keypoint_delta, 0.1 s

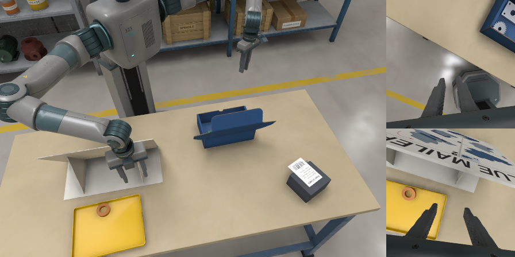R -249 902 504, 1 100 0, 94 -1 33, 63. L 227 918 1129, -7 99 -8, -67 -11 -73, 25. Base. Camera 1068, -3 78 63, 100 4 0

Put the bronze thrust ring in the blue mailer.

R435535472497499499497501501 L500500500 B500500500
